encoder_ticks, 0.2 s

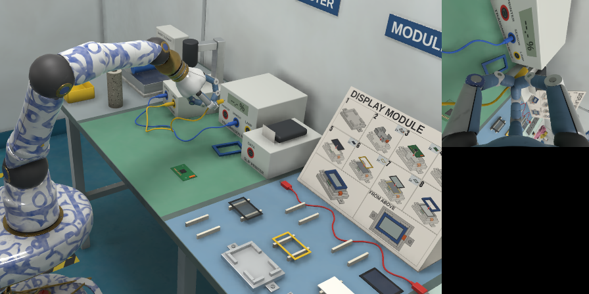R joints 79 27 97 106 120 -44 -93, 600 -44 154, 70 -10 -71, 47 -69 56, 1, tips 0 -9 133, 5 3 130, -9 6 133. Torso joints 299. Base. Camera -131 -1221 847, 47 72 -52, 86 -51 6
2950,2351,3154,3253,3414,1548,991,1,0,-9,133,5,3,130,-9,6,133,299,0,0,2048

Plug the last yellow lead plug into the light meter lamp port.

2826,2301,2972,3295,3339,1625,1105,0,0,-5,130,3,1,129,-3,2,129,299,0,0,2048
